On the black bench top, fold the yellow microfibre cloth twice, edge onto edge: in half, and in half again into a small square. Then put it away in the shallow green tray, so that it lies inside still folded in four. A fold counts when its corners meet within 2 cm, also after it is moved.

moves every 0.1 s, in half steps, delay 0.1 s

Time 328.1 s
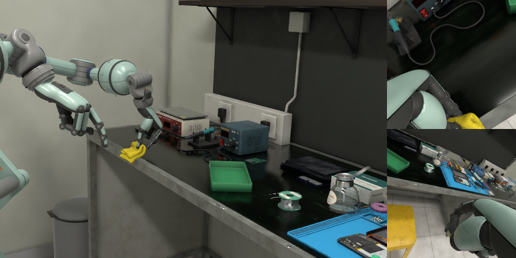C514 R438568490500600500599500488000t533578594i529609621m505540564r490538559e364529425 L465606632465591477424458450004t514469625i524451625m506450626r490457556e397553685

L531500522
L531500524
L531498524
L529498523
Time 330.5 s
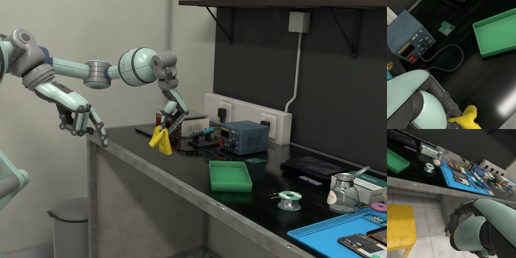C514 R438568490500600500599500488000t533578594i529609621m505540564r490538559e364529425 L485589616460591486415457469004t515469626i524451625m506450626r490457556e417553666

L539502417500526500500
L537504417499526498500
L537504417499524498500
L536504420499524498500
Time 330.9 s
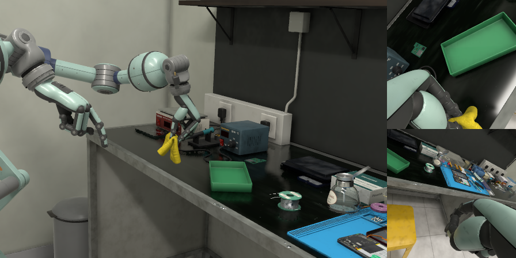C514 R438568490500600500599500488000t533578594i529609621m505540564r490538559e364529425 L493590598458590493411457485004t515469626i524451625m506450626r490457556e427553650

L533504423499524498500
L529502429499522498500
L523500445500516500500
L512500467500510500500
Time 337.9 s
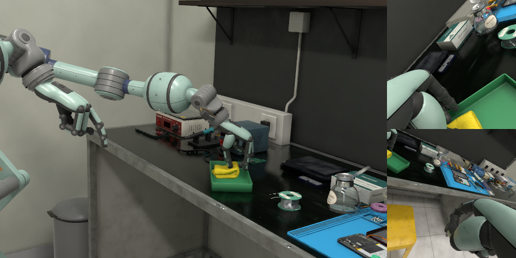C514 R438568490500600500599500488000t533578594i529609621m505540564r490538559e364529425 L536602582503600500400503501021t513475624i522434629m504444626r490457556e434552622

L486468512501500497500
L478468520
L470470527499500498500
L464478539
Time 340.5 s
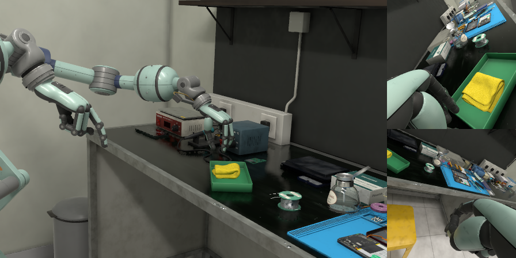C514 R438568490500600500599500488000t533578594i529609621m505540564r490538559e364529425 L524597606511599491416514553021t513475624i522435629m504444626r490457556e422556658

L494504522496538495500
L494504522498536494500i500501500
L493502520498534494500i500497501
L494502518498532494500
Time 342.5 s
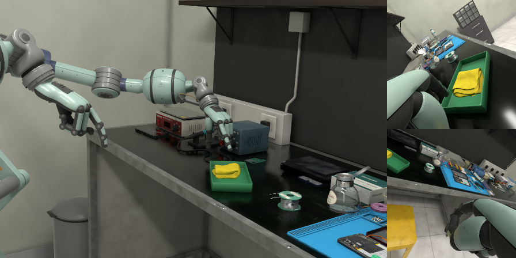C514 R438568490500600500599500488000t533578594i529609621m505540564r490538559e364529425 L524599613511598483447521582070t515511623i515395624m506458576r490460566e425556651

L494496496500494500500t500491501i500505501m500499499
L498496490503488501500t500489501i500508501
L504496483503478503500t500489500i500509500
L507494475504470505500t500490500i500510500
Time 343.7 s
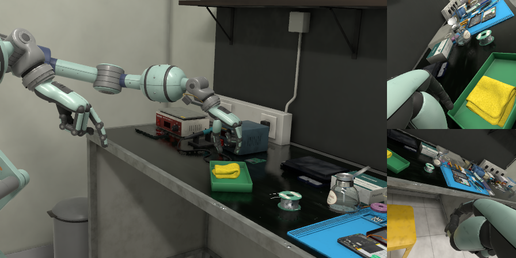C514 R438568490500600500599500488000t533578594i529609621m505540564r490538559e364529425 L531597601508600496408508539019t515477625i515429625m506456574r490460566e429552646

L507504475500460506500t501483495i502518495m500500498r500500498
L507506475500462506500t500499500i500502500m500500499r499500500
L506506478502464506500t499500501i499500501m500500501r500500501
L505504481502466506500t500495499i500504499m500500501r500500499
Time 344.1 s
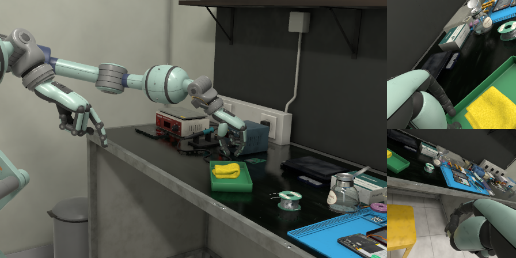C514 R438568490500600499599500488000t533578594i529609621m505540564r490538559e364529425 L534599595503600499401503512005t516468623i516439624m506456573r490460565e432551636

L500502485502474504500t502475490i504524490m500500497r500500497
L498500490501482502500t500500501i500499500m499500500r500500501
Lt499510503i498489504m500500501r500500502
hold
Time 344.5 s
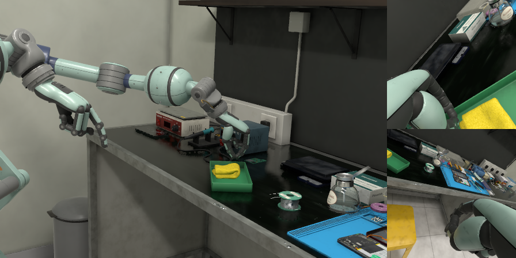C514 R438568490500600500599500488000t533578594i529609621m505540564r490538559e364529425 L535600593500600500400500494000t515462622i517445622m506456573r490460565e434550629

L492496501500500500500t500506501
hold
Lt500502500i500498500
L492500501t500502500i500497500
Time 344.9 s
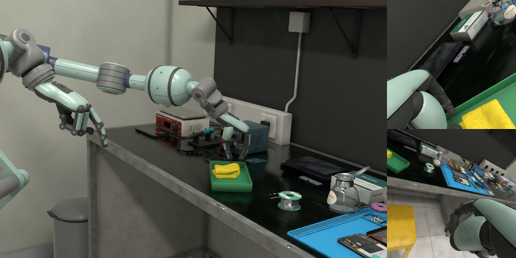C514 R438568490500600500599500488000t533578594i529609621m505540564r490538559e364529425 L535600593500600500400500494009t515470624i515437625m506456574r490460566e434549629

L494502500
L494508500
L491510499
L492512501
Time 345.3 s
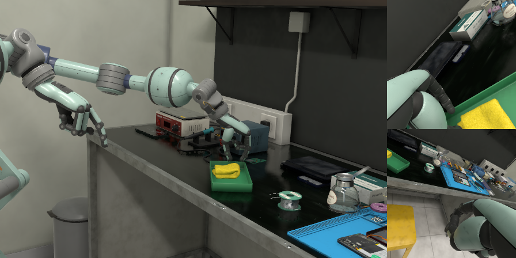C514 R438568490500600500599500488000t533578594i529609621m505540564r490538559e364529425 L536602593500600500400500494011t515472624i515434625m506456574r490460566e434550628

L492512501
L492516501
L492518501
L492516501
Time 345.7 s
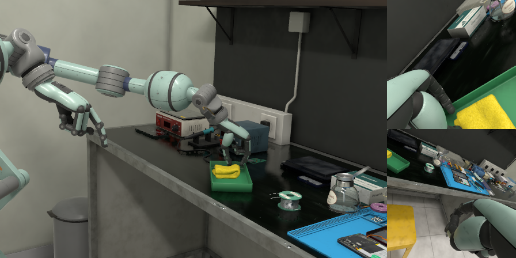C514 R438568490500600500599500488000t533578594i529609621m505540564r490538559e364529425 L536606593500600500400500494011t515472624i515434625m506456574r490460566e434552627

L490514502
L489510500
L490506502
Lt500501501
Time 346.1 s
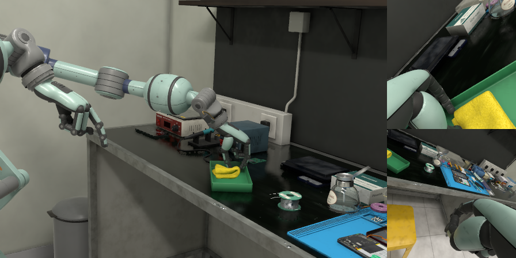C514 R438567490500600500599499488000t533578594i529609621m505540564r490538559e364529425 L536607593500600500400500494010t515471624i515435625m506456574r490460566e434553627

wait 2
Li499498501
Lt500499500i499500500
L490502502501494502500t500495500i500504500
L491500504501490502500i500505500
L490500502500492500500t500495500
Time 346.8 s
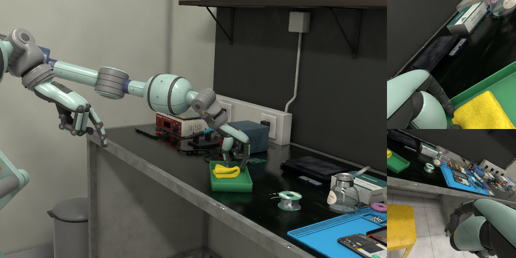C514 R438568490500600500599500488000t533578594i529609621m505540564r490538559e364529425 L536607593500600500400500491006t515468625i515438625m506456574r490460566e434553626

Lt500495500i501505500
L488500503t500495500i501506500
L488500503t500495500
Lt500494500i500506500
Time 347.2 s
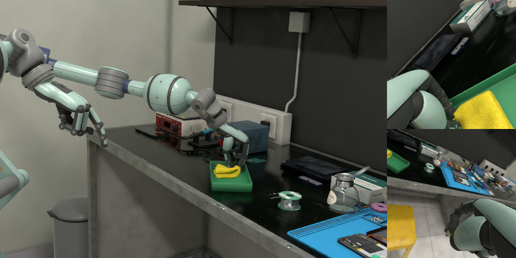C514 R438568490500600500599500488000t533578594i529609621m505540564r490538559e364529425 L535607593500600500401500489000t515464625i516444626m506456574r490460566e433553627

L490500502t500494499i501506499
Lt500493499i501507498
L490500502t500492499i501508498
Lt501495498i501505498
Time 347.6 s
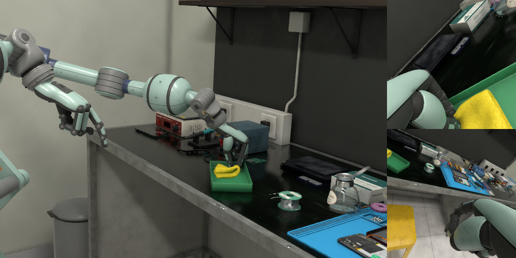C514 R438568490500600500599500488000t533578594i529609621m505540564r490538559e364529425 L535607593500600500401500489000t514461625i516446626m506456574r490460566e433553627

L492498501t501490497i502510497m500500498r500500498
L493496503t502485495i503515495m500500497r500500497
L492492501m500500497r500500497
L493492503m500500497r500500497
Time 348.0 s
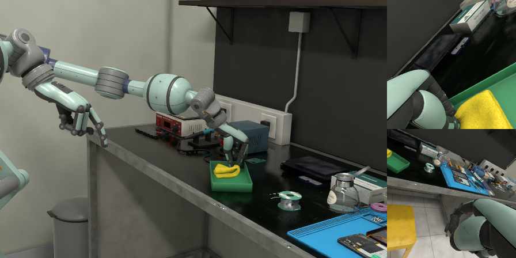C514 R438568490500600500599500488000t533578594i529609621m505540564r490538559e364529425 L535607593500600500401500489000t515460625i518447626m506456571r490460564e433553628

L493490503i501515495m500500497r500500497
Lm500500497r500500497
Lm500500497r500500497
Lt502485495i502514495m500500497r500499497
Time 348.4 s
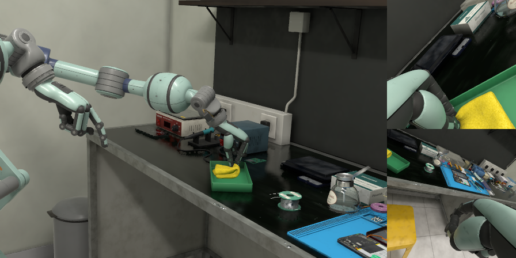C514 R438568490500600500599500488000t533578594i529609621m505540564r490538559e364529425 L535606593500600500401500489000t514461625i517448626m506456568r490459560e433553628

Lm500500497r500499497
Lm500500497
L494494500r500499498
L494492500499500498500m500499498
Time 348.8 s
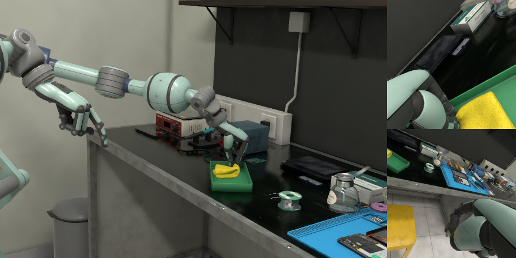C514 R438568490500600500599500488000t533578594i529609621m505540564r490538559e364529425 L535606593500600500401500489000t514461625i517448626m506456564r490458557e434552628

L496488502500500496500r500499499
L497486503500500496500e506488472
L498486505500500496500r500499500
L500486506500502496500
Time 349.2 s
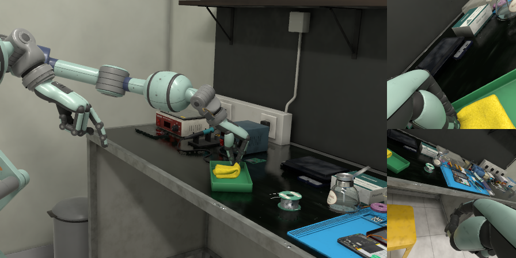C514 R438568490500600500599500488000t533578594i529609621m505540564r490538559e364529425 L536604594503600500401503489000t514461625i517448626m506455563r490457556e434551629

L500490504500504494500
L500494504500504494500
L498498505
L497496503501502497500
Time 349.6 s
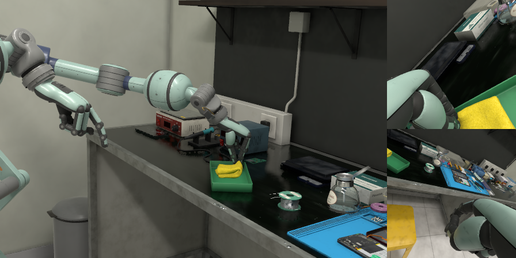C514 R438568490500600500599500488000t533578594i529609621m505540564r490538559e364529425 L538603595506600500401506491000t514461625i517448626m506455563r490457556e434551630

hold
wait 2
L494496502499500498500
L498494501498500496500
L502492499500500494500
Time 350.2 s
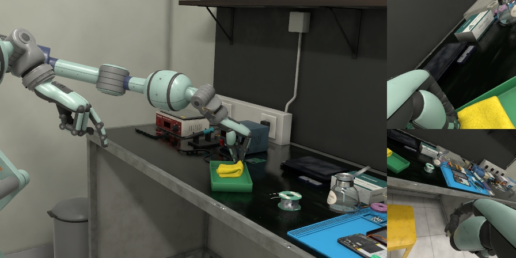C514 R438568490500600500599500488000t533578594i529609621m505540564r490538559e364529425 L538603595507600501401507492000t514461625i517448626m506455563r490457556e434551630

L504492498501502491500
L503492501501500491500
L503492501500500489500
L502494499500500489500
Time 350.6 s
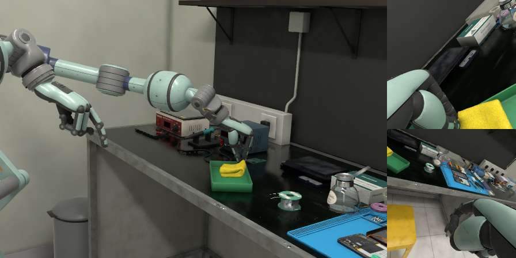C514 R438568490500600500599500488000t533578594i529609621m505540564r490538559e364529425 L541602594513599501401513492000t514461625i517448626m506455563r490457556e433551630

L503496501501502491500
L502496499501502493500
L502496499501502493500
L500498500500502494500
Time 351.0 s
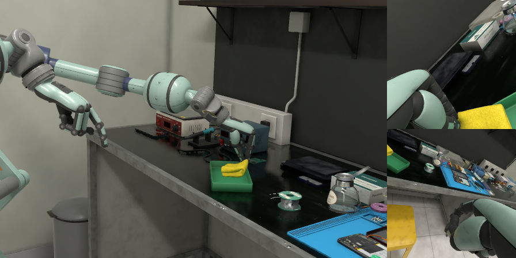C514 R438568490500600500599500488000t533578594i529609621m505540564r490538559e364529425 L543601594519598502402519493000t514461625i517448626m506455563r490457556e433552629

L496498502500502494500
hold
hold
hold
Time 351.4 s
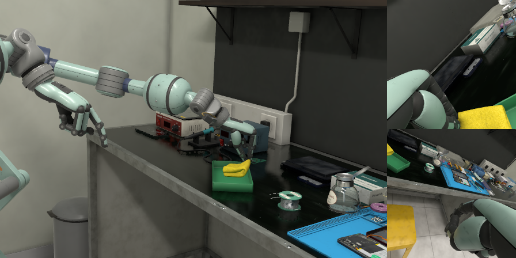C514 R438568490500600500599500488000t533578594i529609621m505540564r490538559e364529425 L545601594523597501403523494000t514461625i517448626m506455563r490457556e433552630

L489498500499500503500
L487498501500500504500
L483498501500500506500
L480498499499502509500
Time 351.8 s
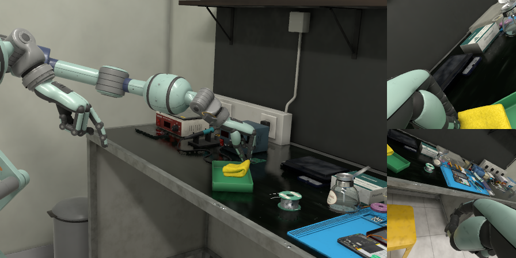C514 R438568490500600500599500488000t533578594i529609621m505540564r490538559e364529425 L543602594520598501402520494000t514461625i517448626m506455563r490457556e433552630

L478498500498502512500
L479498502500502511500
L479500502499502509500
L479502502499502509500
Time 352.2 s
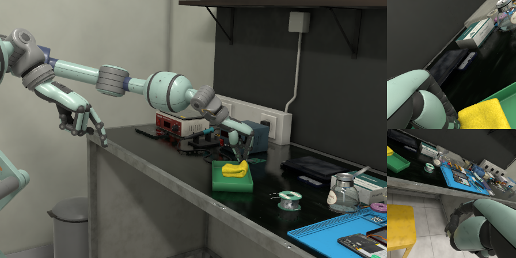C514 R438568490500600500599500488000t533578594i529609621m505540564r490538559e364529425 L541602594512599501401512496000t514461625i517448626m506455563r490457556e433552630

L481506501
L485508500500502504500
L487510501500502504500
L489508500500502504500
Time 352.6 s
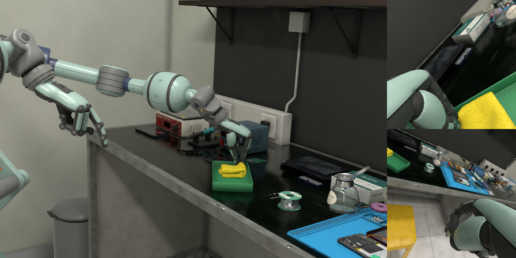C514 R438568490500600500599500488000t533578594i529609621m505540564r490538559e364529425 L539604594508600500400508497000t514461625i517448626m506455563r490457556e433552630

L489506500
L489502500
L489500500
hold
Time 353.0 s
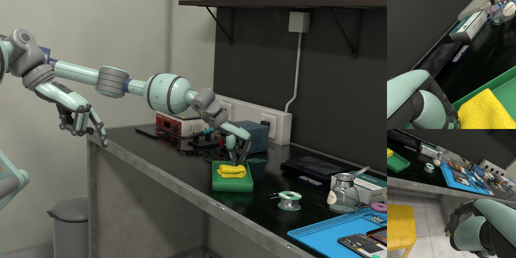C514 R438568490500600500599500488000t533578594i529609621m505540564r490538559e364529425 L538606594507600500400507497000t514461625i517448626m506455563r490457556e433553630

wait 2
Lt502487495i502511496m500500501
L493498503t501496498i500502499m500501505r500502504
Lt501506499i498489501m500502508r500501505
Lt501509499i498486500m500500506r500503507
Lt501510499i498484499m500500506r500502507
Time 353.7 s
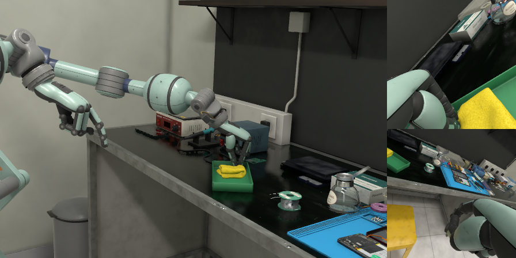C514 R438568490500600500599500488000t533578594i529609621m505540564r490538559e364529425 L538606595507600500400507497000t514463624i516446626m506457569r490458560e433553630

Lt500506500i499492498m500500504r500501505
Li500497499m500500502
Lm500500501
L490496502
hold
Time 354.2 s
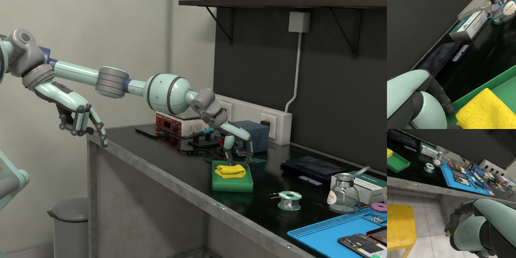C514 R438568490500600500599500488000t533578594i529609621m505540564r490538559e364529425 L538606594507600500400507497010t515471624i515435625m506456574r490460566e433553630

L491496504
L493494505
L492492508
L492490508
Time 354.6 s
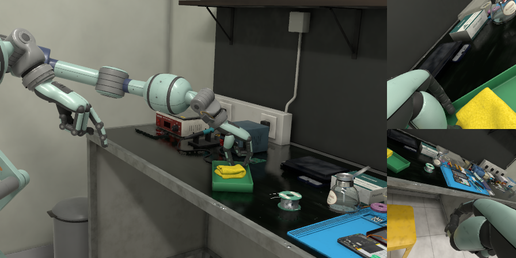C514 R438568490500600500599500488000t533578594i529609621m505540564r490538559e364529425 L538606595507600500400507497010t515471624i515435625m506456574r490460566e433553631

L492488508
L492484506
L490476506500502500500
L488468507498504501500
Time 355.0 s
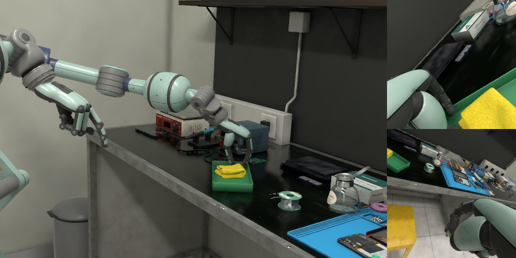C514 R438568490500600500599500488000t533578594i529609621m505540564r490538559e364529425 L538604596507600500400507498010t515471624i515435625m506456574r490460566e433552633

L488470512497510499500
L485478517498520496500
L482488520498530494500
L481494523496536495500
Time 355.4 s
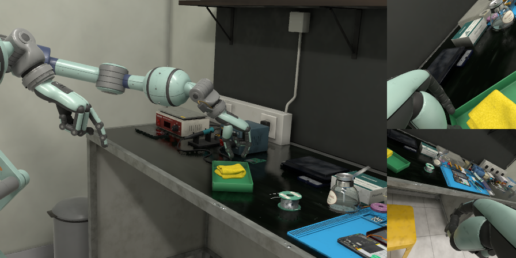C514 R438568490500600500599500488000t533578594i529609621m505540564r490538559e364529425 L537599599509600499401509508010t515471624i515435625m506456574r490460566e431551640

L479498524496538495500
L481498523495538493500
L481500523495538493500
L479498524495538493500
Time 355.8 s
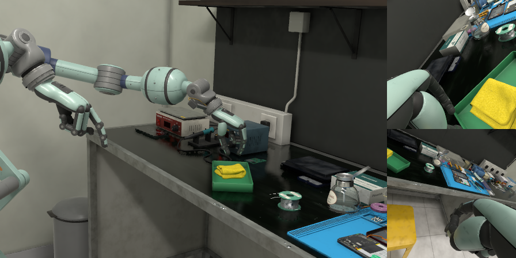C514 R438568490500600500599500488000t533578594i529609621m505540564r490538559e364529425 L534599604512599493407513534010t515471624i515435625m506456574r490460566e427554648

L479498524495540493500
L480498525497540493500
L479498524498540494500
L479498522498540494500
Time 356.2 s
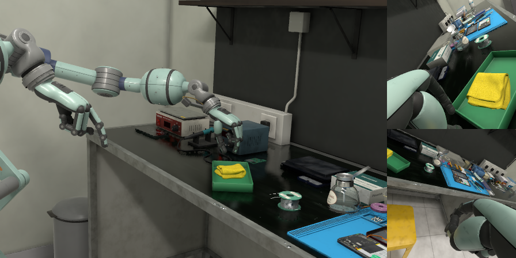C514 R438568490500600500599500488000t533578594i529609621m505540564r490538559e364529425 L531599608514598487421519559010t515471624i515435625m506456574r490460566e426556651

L478498520496538495500
L479498522496536495500
L480496519498532494500
L480496510498524496500
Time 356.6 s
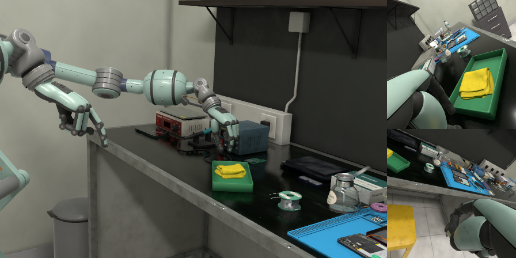C514 R438568490500600500599500488000t533578594i529609621m505540564r490538559e364529425 L529599613513597481440523577010t515471624i515435625m506456574r490460566e427555647

L483496505499514498500
hold
hold
hold
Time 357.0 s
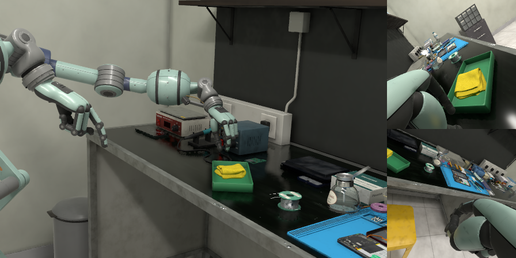C514 R438568490500600500599500488000t533578594i529609621m505540564r490538559e364529425 L528599614512597479448524582010t515471624i515435625m506456574r490460566e429554644

L488496496502494499500
L491496493502488499500
L495496489503480503500
L499494483504472505500e504496490
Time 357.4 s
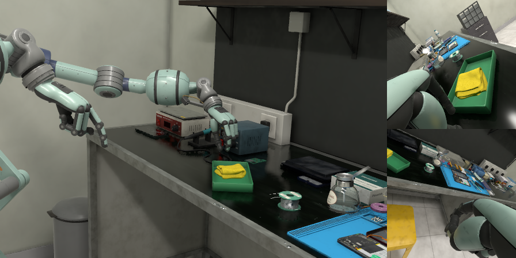C514 R438568490500600500599500488000t533578594i529609621m505540564r490538559e364529425 L528599613513597481443523579010t515471624i515435625m506456574r490460566e427556647

L502492478504466505500e506492493
L503492475506464504500
L505492474506464504500
L506492474504464505500
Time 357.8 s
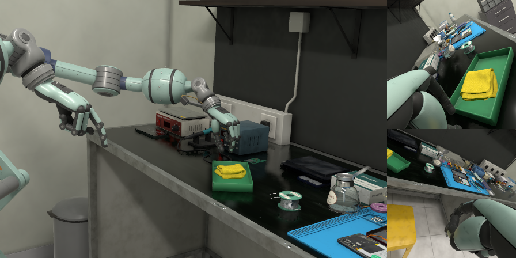C514 R438568490500600500599500488000t533578594i529609621m505540564r490538559e364529425 L530599609512598488425517564010t515471624i515435625m506456574r490460566e426554651

L505494476504464505500
L505494474505464507500
L505494476505464507500
L505496476502464506500
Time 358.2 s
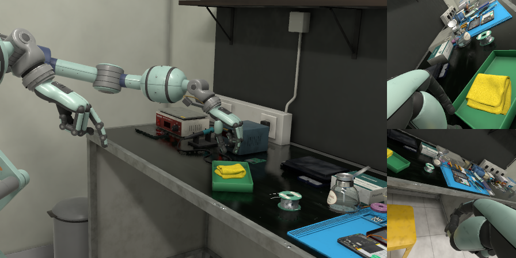C514 R438568490500600500599500488000t533578594i529609621m505540564r490538559e364529425 L532598604510599494411512543010t515471624i515435625m506456574r490460566e428552648

L505500481502464506500
L503504481502464506500
L504504483502462504500
L502504484500462504500
